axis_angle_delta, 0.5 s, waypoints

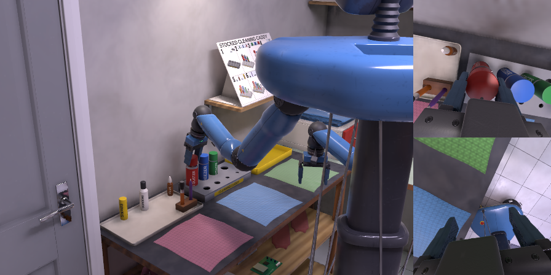R 527 69 92, 0 0 -100, 0 -100 0, 94. L 550 581 153, 14 22 -97, 83 -56 0, 50. Base. Camera -1204 334 938, 93 10 -36, 11 -99 0

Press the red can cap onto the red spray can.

right position: 0.0 0.0 0.0
left position: 0.0 0.0 -0.5; gripper: 4.1
base: 0.0 0.0 0.0
